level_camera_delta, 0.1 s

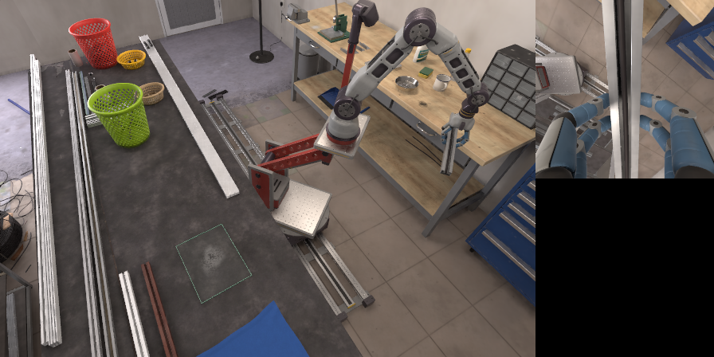R 839 1015 1099, 0 100 0, 90 0 -43, 33, tips 18 -24 146, 18 25 146, -18 25 146, -18 -24 146. Base. Camera 2121, -1 76 65, 100 1 0

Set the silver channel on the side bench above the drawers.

R500499500500500500485t500524490i500466484m500465484r500535484 B500500543
